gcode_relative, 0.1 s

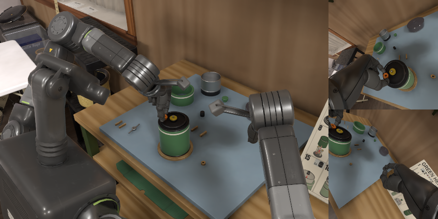R 449 -280 186, -1 0 -100, 88 47 -1, 0, tips 33 78 95, 29 109 121, 5 40 64, -10 38 59, -22 37 54. L 424 27 152, 0 0 -100, -86 -51 0, 9, tips 15 -29 124, 15 -63 125, 6 -43 74, -10 -40 66, -21 -39 59. Base. Camera -84 -587 745, 52 62 -59, 74 -67 -6

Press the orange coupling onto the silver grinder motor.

T2 G91 G1 X0.0 Y0.0 Z0.0 A0.0 B0.0 C0.0 S3.0
T2 M100 (thumb) 0.0 -1.6 0.3
